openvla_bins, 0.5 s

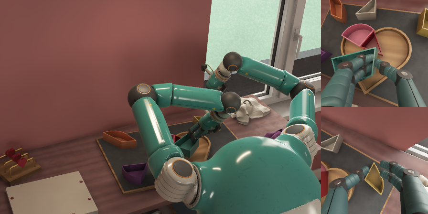R 166 -36 2125, -42 56 72, 59 -44 68, 21, tips 0 -20 145, 12 19 146, -12 19 146. L 129 110 1956, -45 53 72, 79 -14 60, 0, tips 0 7 145, 12 -7 146, -12 -6 147. Base. Camera 1211, 5 -85 -52

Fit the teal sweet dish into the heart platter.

128 128 129 128 128 128 43 128 128 128 128 128 128 128 128 128 147 132 133 130 95 107 1 128 128 128 128 128 128 128 128 128 128 128 128
